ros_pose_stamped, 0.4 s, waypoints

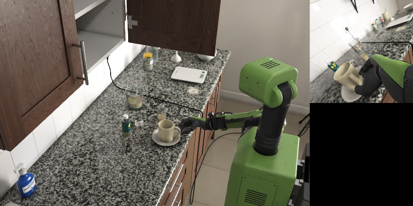R 448 -538 68, 67 59 -45, 60 -79 -13, 34, tips 15 22 124, 21 71 125, 4 71 125, -13 72 122. Camera 75 793 1202, 30 -76 -57, -93 -37 1
pose: {position: {x: 0.4484, y: -0.5375, z: 0.0675}, orientation: {x: -0.816, y: -0.241, z: -0.478, w: 0.219}}
gripper: {position: 0.0336}
thumb: {thumb_x: 0.0152, thumb_y: 0.0224, thumb_z: 0.1240}
index: {index_x: 0.0208, index_y: 0.0709, index_z: 0.1251}
middle: {middle_x: 0.0043, middle_y: 0.0710, middle_z: 0.1250}
ring: {ring_x: -0.0125, ring_y: 0.0718, ring_z: 0.1217}

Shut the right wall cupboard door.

pose: {position: {x: 0.4236, y: -0.5591, z: 0.0760}, orientation: {x: -0.804, y: -0.278, z: -0.468, w: 0.240}}
gripper: {position: 0.0332}
thumb: {thumb_x: 0.0143, thumb_y: 0.0226, thumb_z: 0.1244}
index: {index_x: 0.0207, index_y: 0.0704, index_z: 0.1253}
middle: {middle_x: 0.0043, middle_y: 0.0711, middle_z: 0.1249}
ring: {ring_x: -0.0122, ring_y: 0.0718, ring_z: 0.1221}
